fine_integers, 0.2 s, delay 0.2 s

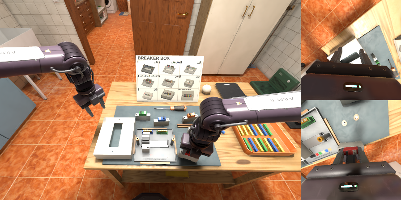R 332 -171 86, 0 0 -100, -30 -95 0, 42. L 501 260 173, -1 0 -100, 76 -65 0, 54. Base. Camera 136 1 650, 67 1 -74, 1 -100 0
33234,-17092,8570,-31043,4748,73,4203,50125,26042,17327,28522,13147,-94,5430,0,0,0

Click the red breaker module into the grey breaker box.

34310,-14707,13441,-31389,430,90,3205,50096,26041,17297,30027,9145,-3,5430,5,0,0
